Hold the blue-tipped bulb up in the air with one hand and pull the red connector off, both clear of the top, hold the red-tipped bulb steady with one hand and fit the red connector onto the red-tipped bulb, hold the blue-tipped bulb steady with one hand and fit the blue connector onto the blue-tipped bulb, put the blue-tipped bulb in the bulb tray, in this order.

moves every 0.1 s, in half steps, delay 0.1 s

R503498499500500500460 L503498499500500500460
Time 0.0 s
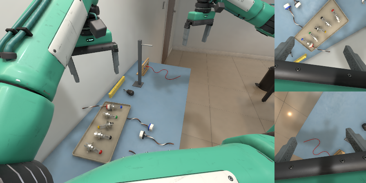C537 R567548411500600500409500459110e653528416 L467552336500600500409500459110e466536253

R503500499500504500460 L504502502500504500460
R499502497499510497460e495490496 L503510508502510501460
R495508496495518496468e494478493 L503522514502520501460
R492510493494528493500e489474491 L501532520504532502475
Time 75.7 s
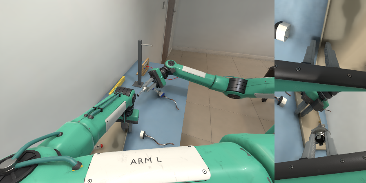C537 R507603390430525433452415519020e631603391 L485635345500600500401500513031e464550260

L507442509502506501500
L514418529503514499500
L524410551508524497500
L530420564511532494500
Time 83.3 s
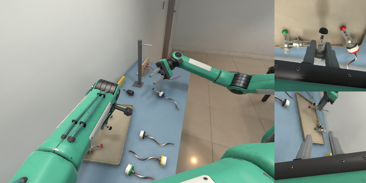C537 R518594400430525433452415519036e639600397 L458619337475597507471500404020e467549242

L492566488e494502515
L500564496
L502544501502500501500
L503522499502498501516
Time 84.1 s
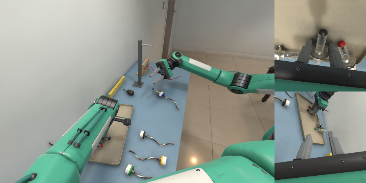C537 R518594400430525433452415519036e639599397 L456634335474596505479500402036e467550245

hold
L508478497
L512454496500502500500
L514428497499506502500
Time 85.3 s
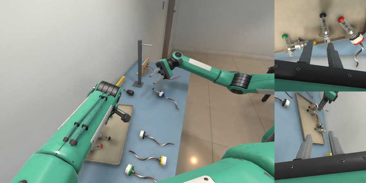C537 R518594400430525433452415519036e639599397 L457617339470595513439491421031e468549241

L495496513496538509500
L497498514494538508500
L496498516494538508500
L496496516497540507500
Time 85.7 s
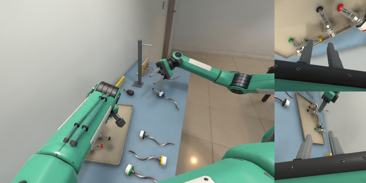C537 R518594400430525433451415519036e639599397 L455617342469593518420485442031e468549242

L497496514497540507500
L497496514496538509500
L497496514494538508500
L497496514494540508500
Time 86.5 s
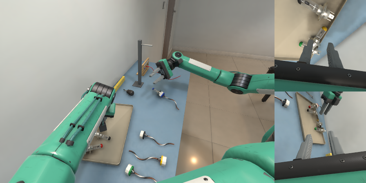C537 R518594400430525433451415519036e639599397 L453617349472592529404473495031e467549242

L497496514494540508500
L497498514495538507500
Re496500500 L498504514497536507500e497494512
L499518508498526506500
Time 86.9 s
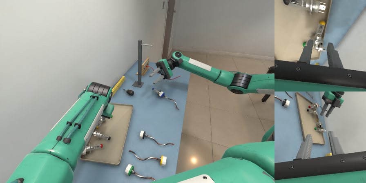C537 R518594400430525433451415519036e639600397 L452618352477591534408468523031e467549243

L500526504498512504500
L504524500
L503508499
hold
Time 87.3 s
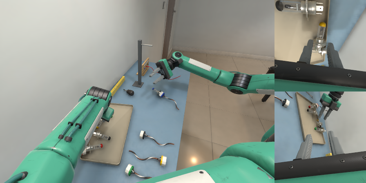C537 R518594400430525433451415519036e639600397 L452622352477591534410467528031e467549244

hold
hold
L500508504500502500500
L498522510502502501500
L494536515
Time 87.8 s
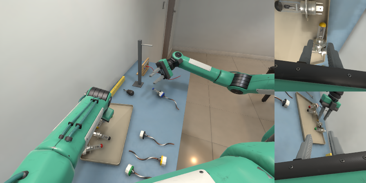C537 R518594400430525433452415519036e639600397 L451624353477591535410467529031e466549245

L493544517
L494536515
L497524507
L498508504
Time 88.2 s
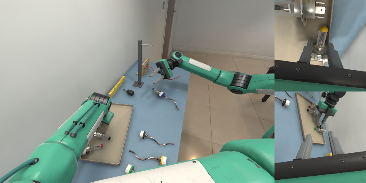C537 R518594400430525433451415519036e639600397 L450632357477591535410467529031e465550250

hold
hold
L503498499500500500469
hold
hold
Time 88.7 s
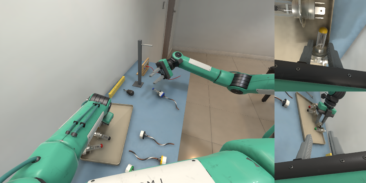C537 R518594400430525433451415519036e639600397 L449633357477591535410467529021e465551250

hold
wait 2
L503480493
L505460489
L508432490501502498500
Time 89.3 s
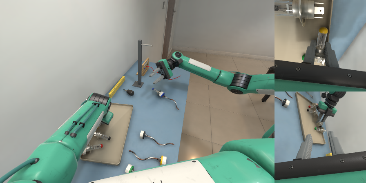C537 R518594400430525433451415519036e639600397 L449629355477591535410467529020e466550248

L520416499499506497500
L550424520494512493500
L578444543491518490500
Re494498500 L595460554490524487500e488484566
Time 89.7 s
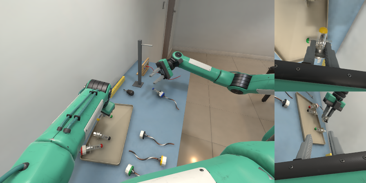C537 R518594400430525433452415519036e639600397 L459615359484593534411472537020e465548250

L596466555491524485500
L598468555491524485500
L599470554491524485500
L598470555491526485500
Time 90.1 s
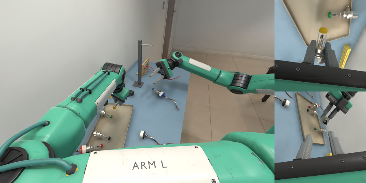C537 R518594400430525433452415519036e639600397 L478609371499596528417484553020e464545265

R503498499 L596468555491524485500e501482591
R498500495499500502500 L597470553491524485500e506480596
R491500490499498502500 L592470551490522487500
R489500485 L573476538493518491500
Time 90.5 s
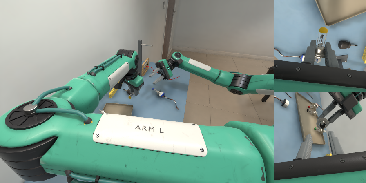C537 R517595399430524433452414519036e638600397 L498603382514597520427496568020e464542283

R491500485 L550482525497512492500
R496500490 L526490511498506495500
hold
hold
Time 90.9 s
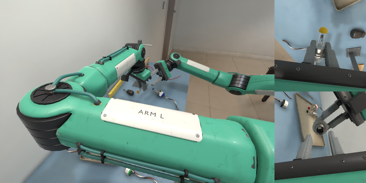C537 R515595397430524432452414519036e636600396 L504601386518597517431500572020e465541289

hold
R495500491
R486502481
R476506469e480496490
R471508466501502498500
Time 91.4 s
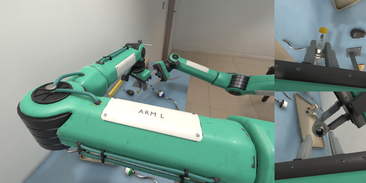C537 R512596394430524432452414519036e634600395 L504601386518597517430500572020e465541289

R476508473
R486504481
R495502491
hold
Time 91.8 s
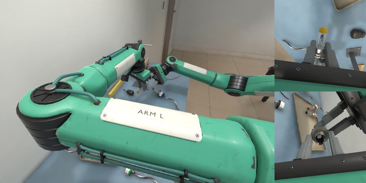C537 R508597390430525433451415519036e632600393 L504601386518597517430500572020e465541289

hold
R503496497500500500464
hold
hold
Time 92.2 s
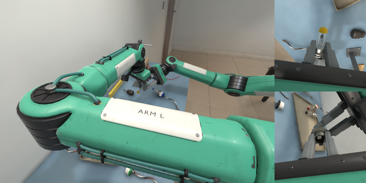C537 R508597390430525433451415519021e632600393 L504601386518597517430500572020e465541289

R503498499
hold
hold
L503498499500500500516
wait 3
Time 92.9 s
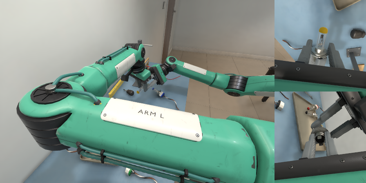C537 R508598390430525433451415519020e632600393 L504601386518597517430501572036e465541289

R503498499515494517500
R503498499543484542500 L502498496
R503498499564478561500 L500498496
R503496497570476567500
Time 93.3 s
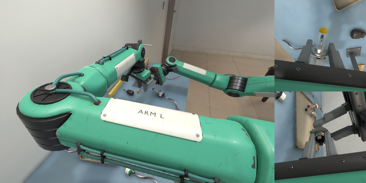C537 R507598390430525433474404491020e631601392 L504601386518597517430501572036e465541288

R503498497570474567500e492500494
R504496500570474567500
R504496502571474568500
R503498499571476568500
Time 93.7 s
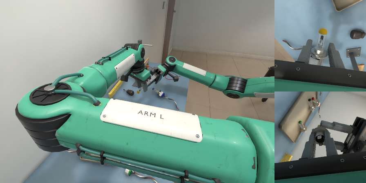C537 R508598390431525433525421444020e630602390 L504601386518597517430501572036e465541288

R503498499571476568500
R503498497570474567500e493500495
R503498497570474567500
R503498499570474567500
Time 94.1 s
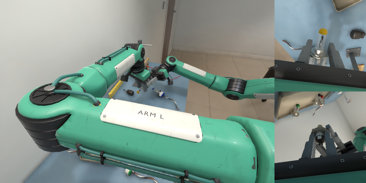C537 R508598390431526433564479426020e629603389 L504601386518597517430501572036e465541288

R503496499569476569500
R503496499571476570500e497500497 L503498499
R503498499571476568500
R502498501571476568500
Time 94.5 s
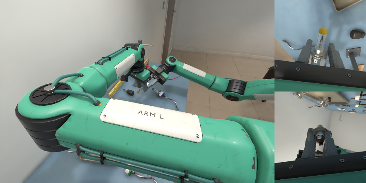C537 R508597390430526433569547446020e629604388 L504601386518597517430500572036e465541288

R503498499556480553500
R503498499528490527500
hold
hold
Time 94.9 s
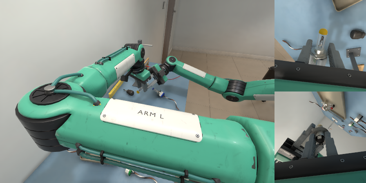C537 R508598390430526433559574467020e628604387 L504601386518597517430501572036e465541288

hold
L506500500499502502500
L507504503499502502464
hold
hold
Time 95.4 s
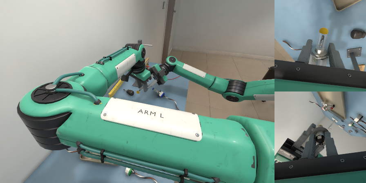C537 R508598390430526433559574467020e628604387 L504602386518597517431500572023e465541290

hold
hold
hold
R503496499500500500516
hold
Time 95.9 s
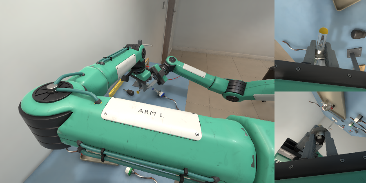C537 R507598390430526433559574467022e628604387 L504602386518597517431500572020e465541290

hold
hold
R506498500 L502498496
R517494511 L490502487
R533488524 L475508472502502501500
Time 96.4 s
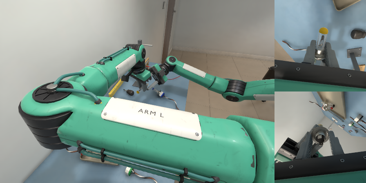C537 R508598390430526433559574467036e629604388 L504602386518597517431500572020e465542288

R564480535 L449516455502512501500
R588476538e566514529 L429522441502522501500
R605476539e578518530 L417526434502528501500
R610476537e580518526 L415528433502532501500
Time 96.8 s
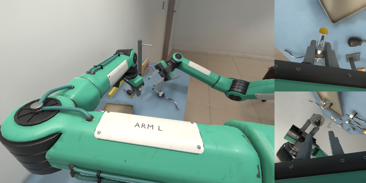C537 R522594398430526434559574467036e642607393 L492606376519597516439499579020e463545275

R610476532499498502500e578516521 L414528435501532503500e499508444
R610476532e579512517 L414530435501532503500e501506451
R612476533 L414528435502530501500
R611474535 L417532434500530500500
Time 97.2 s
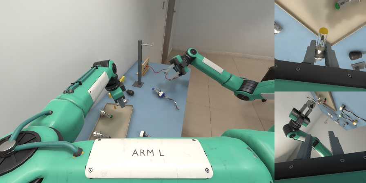C537 R544589405430526434558574467036e659611397 L473613362522597512459498591020e464547262

R610476532 L428542443502526501500
R604478530 L443556455501522503500
R583482523 L466568473501514503500
R558486517 L487572490
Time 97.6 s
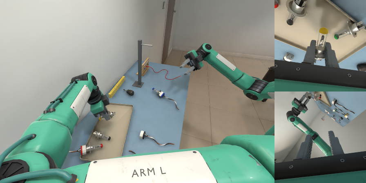C537 R566585411430526434558574467036e674611399 L459623351524597509476497597020e464550258

R531492508 L501554498
L503532499500500500516
L503512499
hold
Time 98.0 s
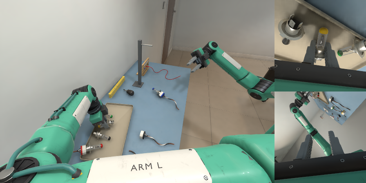C537 R571584413430526433559574467036e676611399 L458633351524597509477497597035e464552260

hold
hold
hold
L497480497e498488504
L495458496
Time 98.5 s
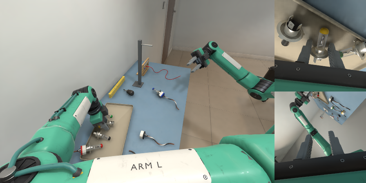C537 R571584413430526433559574467036e676611399 L458633351524597509477497597036e464551260

L497428501501502503500
L508418512500508504500
L539440537500518506500
L568474560501526509500
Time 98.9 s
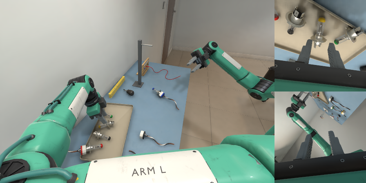C537 R571584413430526433559574467036e676611399 L460619354522597508483496598036e464548260

L585498572502530512500
L584502573504532512500e496496583
L586502574504532512500e502494590
L586500574502532512500e506496596
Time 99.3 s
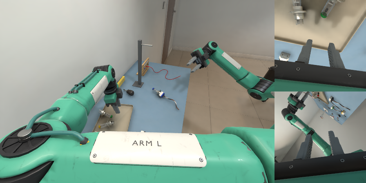C537 R571584413430526433559574467036e676611399 L477619370515599505506494600036e464548276

L584502573502532512500e511498595
L583502573504532512500e516498597
L584502573504532512500e522498600
L586500574504530512500e527500602
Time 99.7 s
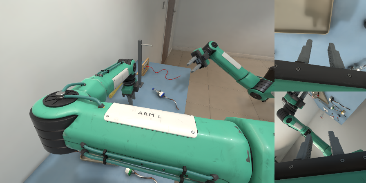C537 R571584413430526433559574467036e676611399 L494620385508600504530494595036e467547295

R503498499 L586500574504530512500e534500602
L584502573504532512500e539500600
L583502573504532512500e547498601
L584500573504532512500
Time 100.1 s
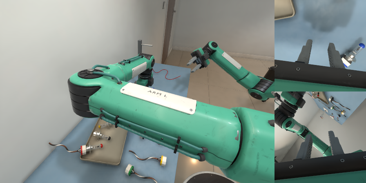C537 R571584413430526433559574467036e676611399 L512621401500600505551496586036e475546316

L584500573504530512500
L580500569502528512500
L562502554503524510500
L542500535502516505500e535498542
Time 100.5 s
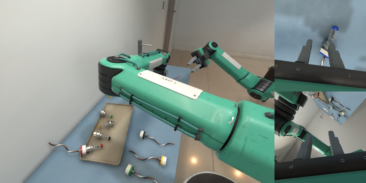C537 R572584413430526433559574467036e676611399 L527622416493600507568500574036e486547333

L520498515503508503500
hold
hold
hold
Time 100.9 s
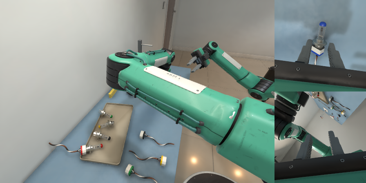C537 R571584413430526433559574467036e676611398 L530622418492599508570500571036e488546336

hold
hold
hold
L498498499
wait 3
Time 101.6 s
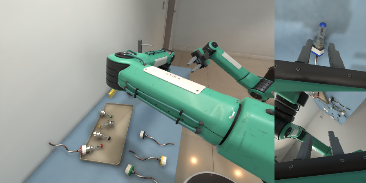C537 R571584413430526433559574467036e676611399 L529622418492599508570500571036e488546336

L501510498
L500526500
L499542502
L497550501
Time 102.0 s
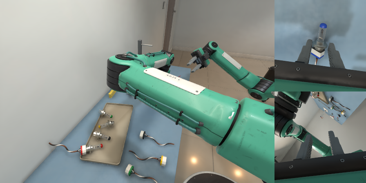C537 R571584413430526433559574467036e676611399 L529627418492599508570500571036e488549336

L497542501
L500528500
L500512500
hold
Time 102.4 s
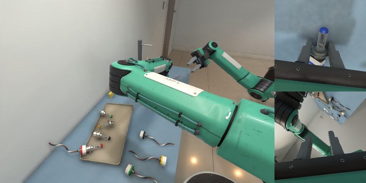C537 R571584413430526433559574467036e676611399 L529634419492599508570500571036e489553337

hold
L501498498500498500464
hold
hold
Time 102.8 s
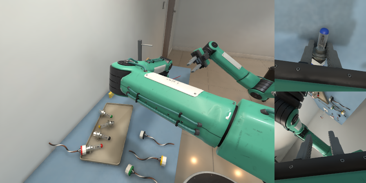C537 R571584413430526433559574467036e676611399 L529634419492599508570500572021e489553337

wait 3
L501478498
L499456497e498474499
L487428490500498500500
L472418478501494498500
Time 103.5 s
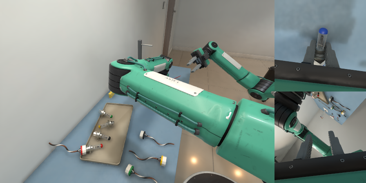C537 R571584413430526433559574467036e676611398 L528628419492599508570500572020e488548336

L443438459501486498500
L420470443499480497500
L405492435499476497500e452494426
Re500500506 L403496436499476497500e457494426
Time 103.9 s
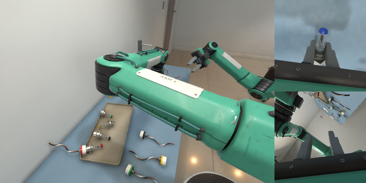C537 R572584413430526433559574467036e676611399 L515618410493599507561499579020e478544322

L403496436498476499500e459502425
L407492436498476499500e466500430
L406500433498476499500e469502427
L405496437499476497500e473500424
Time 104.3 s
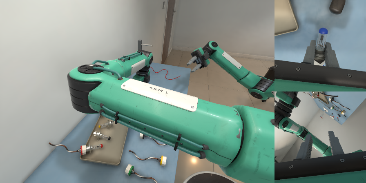C537 R571584413430526433559574467036e676611399 L495617396492600505547499589020e470544305

L405494437499476497500
L407498438500478500500
L416512442500480500500
L429532451500482500500
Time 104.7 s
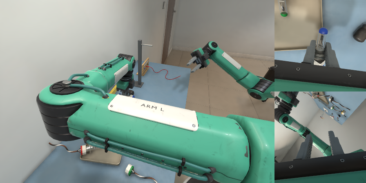C537 R571584413430526433559574467036e676611399 L475618384493600504531498595020e465545290

L458554470500488500500e496518488
L486568488e501520507
L501556498e503518519
L503534499500500500516
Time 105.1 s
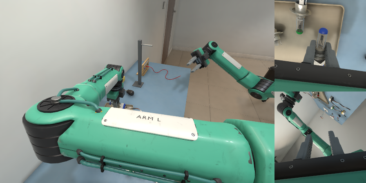C537 R571584413430526433559574467036e676611399 L467630378493600503524498597020e465549288

hold
L503500499
hold
hold
